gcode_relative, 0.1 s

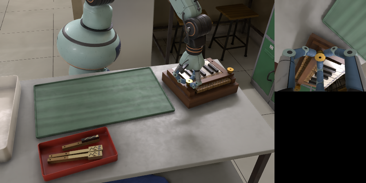R 375 -436 94, 0 0 -100, -46 89 0, 22, tips 0 -20 132, 16 9 132, -16 9 132. Base. Camera 192 -1398 818, -2 78 -63, 100 4 1

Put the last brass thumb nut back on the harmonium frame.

G91 G1 X0.0 Y0.2 Z-1.7 A0.0 B0.0 C0.0 S7.4
